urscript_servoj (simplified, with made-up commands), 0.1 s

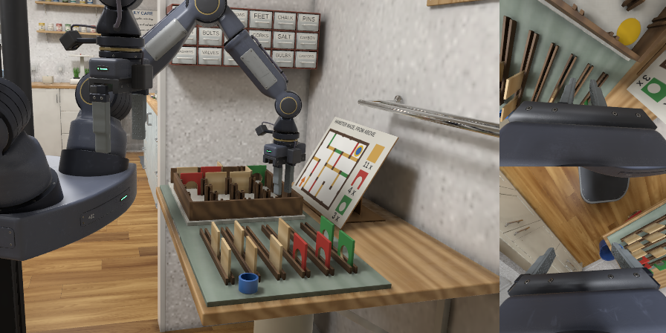R joints -14 -3 -4 118 -21 70 18, 321 -230 1124, 0 0 -100, 0 100 0, 110. L joints 1 43 -21 91 -8 42 -48, 498 330 912, -1 0 -100, 60 80 0, 27. Torso joints 586. Base. Camera 676 -943 1265, -20 95 -22, 98 22 4
right: servoj([-0.2443, -0.0600, -0.0667, 2.0599, -0.3715, 1.2296, 0.3185])
right: rq_move(0)
left: servoj([0.0235, 0.7531, -0.3635, 1.5898, -0.1373, 0.7399, -0.8322])
left: rq_move(193)
set_torso([0.586])
set_base([0.000, 0.000, 0.0000])

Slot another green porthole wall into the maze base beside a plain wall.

left: servoj([0.0094, 0.8445, -0.3012, 1.4259, -0.1551, 0.8269, -0.8996])
